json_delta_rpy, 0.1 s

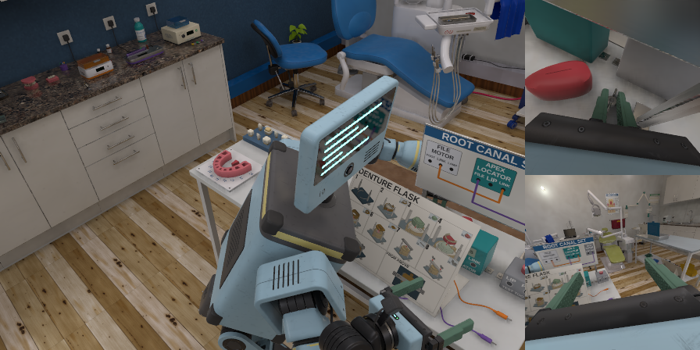R 326 -369 1274, 87 48 -7, 48 -86 13, 110. L 541 291 868, -35 -76 -55, -91 42 -1, 16. Base. Camera 93 -865 1969, -11 79 -61, 99 7 -9

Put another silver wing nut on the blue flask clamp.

{"left": {"position": {"x": 3.7, "y": 5.9, "z": 6.0}, "rotation": {"roll": 0.0, "pitch": 0.0, "yaw": 2.5}, "grip": 0.09}}
